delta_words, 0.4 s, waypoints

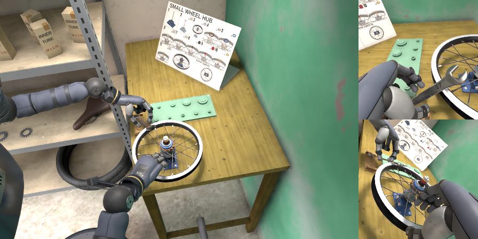R -143 787 431, 13 94 32, 36 -34 87, 40, tips 15 20 124, 21 75 125, 4 74 126, -12 75 122, -27 77 109. L -193 830 675, 29 86 -42, -84 2 -54, 30, tips 15 -24 124, 24 -69 126, 7 -69 125, -10 -40 66, -21 -39 60. Base. Camera 897, -5 77 63, 100 6 0

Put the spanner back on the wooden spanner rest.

R right 0 open 1t500499500i500500500m500500500r500499500l500500500 L right 0 close 12t500494500i500508500m500506500r500500500l500500500 B500500500
